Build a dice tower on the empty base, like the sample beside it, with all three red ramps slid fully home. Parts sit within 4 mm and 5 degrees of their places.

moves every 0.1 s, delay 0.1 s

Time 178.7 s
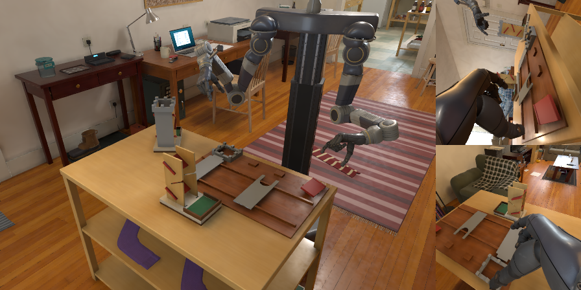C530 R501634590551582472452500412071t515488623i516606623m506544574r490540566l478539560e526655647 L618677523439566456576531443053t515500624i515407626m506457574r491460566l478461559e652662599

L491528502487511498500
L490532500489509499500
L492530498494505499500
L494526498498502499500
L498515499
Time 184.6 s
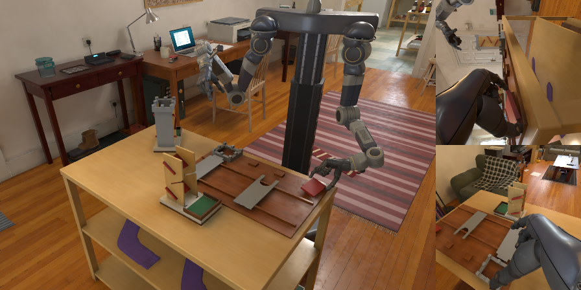C530 R501634590551582472452500412071t515488623i516606623m506544574r490540566l478539560e526655647 L610703520434560454568521430047t514497624i515413626m506457574r491460566l478461559e657661596

Li500504500
Li500505500
Li500505500
Li500505500
Li500505500
Li500501500
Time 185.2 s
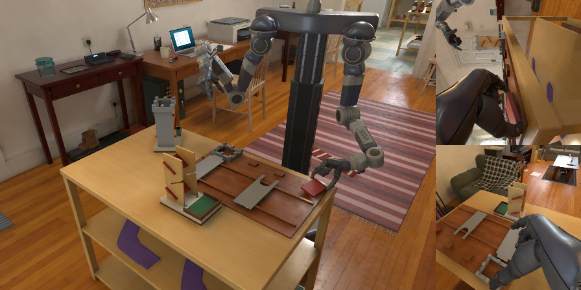C530 R501634590551582472452500412071t515488623i516606623m506544574r490540566l478539560e526655647 L610703520434560454568521430044t514498624i515421626m506457574r491460566l478461559e657661596

Lt502489501i501507499m500500499
Lt502480500i501515498m500500497r500500497l501499498
Lt503473498i502521496
Lt503474498m500500497r500500497l501499497
Lt503474498i502520496m500500497r499500497
Lm500500497l500500498
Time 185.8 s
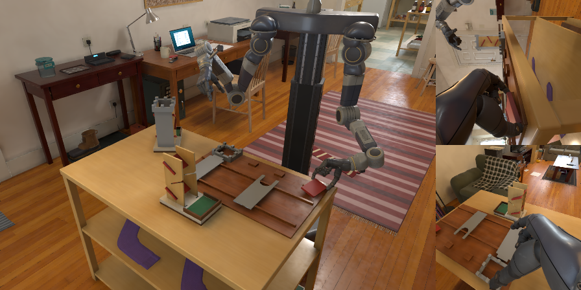C530 R501634590551582472452500412071t515488623i516606623m506544574r490540566l478539560e526655647 L610703520435560454568521430041t513496624i515422625m506456570r491460562l479460556e657661596

Lm500500497r500500497l500500498
hold
Lm500500497r500499497l500499498
hold
Lm501500497r500499498l500499498
hold
Lm500499498r500499499l500499498
hold
